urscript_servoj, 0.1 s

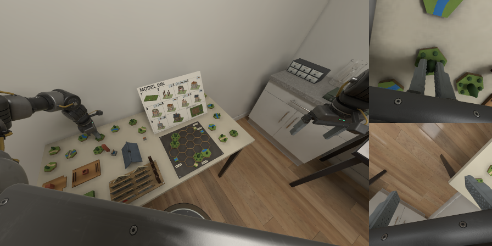R joints -41 133 32 111 -63 23 143, 470 -424 279, 0 0 -100, 0 100 0, 110. L joints 87 63 -122 70 -57 10 -121, 470 611 31, 0 0 -100, -67 -74 0, 14. Torso joints 776. Base. Head 9 50. Camera 126 12 667, 63 10 -77, 16 -99 0
servoj([-0.7169, 2.3139, 0.5614, 1.9356, -1.0921, 0.3934, 2.4907]) # right
rq_move(0) # right
servoj([1.5270, 1.0943, -2.1301, 1.2299, -0.9923, 0.1704, -2.1147]) # left
rq_move(222) # left
set_torso([0.776])
set_base([0.000, 0.000, 0.0000])
set_head([0.1559, 0.8739])

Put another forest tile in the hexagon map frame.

servoj([1.5475, 1.1025, -2.1285, 1.2428, -1.0123, 0.1672, -2.1154]) # left
rq_move(255) # left
set_base([0.000, 0.000, -0.0003])
set_head([0.1529, 0.8739])
